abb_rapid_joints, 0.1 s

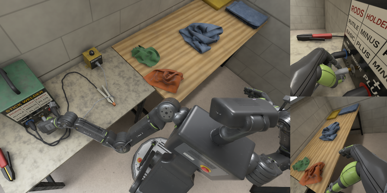R joints 56 39 -21 141 -108 89 -75, 360 -56 334, -3 85 -53, 99 -6 -15, 96, tips 15 -12 123, 21 106 124, 4 106 125, -13 107 122, -28 104 102. L joints -41 16 113 81 14 -59 80, -316 755 63, 15 66 -74, 98 -22 1, 6, tips 16 -31 124, 16 -59 126, 6 -45 62, -10 -43 56, -22 -42 51. Torso joints 385. Base. Camera -324 215 1022, 45 17 -88, 57 -81 13
T_ROB_R: MoveAbsJ [56.1,39.5,-21.0,140.9,-107.8,89.0,-74.8], vmax, fine, tool0;
T_ROB_R: g_MoveTo 96.0;
T_ROB_R: Set_thumb [14.9,-12.0,123.1];
T_ROB_R: Set_index [21.1,105.6,124.2];
T_ROB_R: Set_middle [3.9,106.3,125.3];
T_ROB_R: Set_ring [-12.5,106.7,121.6];
T_ROB_R: Set_little [-28.2,104.3,102.2];
T_ROB_L: MoveAbsJ [-40.9,15.6,113.4,80.6,13.8,-58.5,79.9], vmax, fine, tool0;
T_ROB_L: g_MoveTo 6.1;
T_ROB_L: Set_thumb [16.3,-31.2,124.5];
T_ROB_L: Set_index [15.6,-59.5,125.6];
T_ROB_L: Set_middle [6.5,-45.1,62.4];
T_ROB_L: Set_ring [-10.1,-43.4,55.5];
T_ROB_L: Set_little [-21.9,-41.8,50.5];
Set_torso [384.6];
Set_base [0.0,0.0,0.0];

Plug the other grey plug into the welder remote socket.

T_ROB_L: MoveAbsJ [-41.0,17.3,113.2,78.6,13.1,-58.0,80.2], vmax, fine, tool0;
T_ROB_L: g_MoveTo 0.0;
T_ROB_L: Set_thumb [16.4,-40.8,122.1];
T_ROB_L: Set_index [16.6,-50.3,122.6];
T_ROB_L: Set_middle [6.4,-45.1,62.4];
T_ROB_L: Set_ring [-10.2,-43.6,55.3];
T_ROB_L: Set_little [-21.5,-41.8,50.5];
